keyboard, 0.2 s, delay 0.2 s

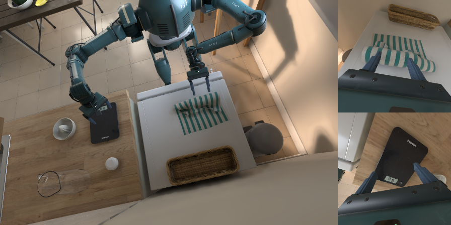R -477 756 263, -11 98 -16, -58 -19 -79, 100. L 35 853 395, 17 51 -85, -98 2 -18, 70. Base. Camera 931, -16 94 31, 99 16 0

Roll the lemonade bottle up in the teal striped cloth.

L> d5 s17 k8 l2
